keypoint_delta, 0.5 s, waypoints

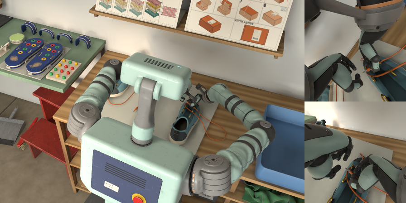R 234 1034 1048, -67 73 -10, 27 37 89, 0, tips 15 30 90, 16 45 92, 5 37 53. L 205 1004 1064, -5 100 8, -42 5 -91, 5, tips 14 -26 91, 15 -53 92, 6 -36 62. Base. Camera 1123, 4 70 72, 100 -5 0

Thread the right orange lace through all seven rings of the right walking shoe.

R482490505501501500502501500t500506497i501494496m500500500 L470486510499500500499500500t500501500i501500500m500499500 B500500500
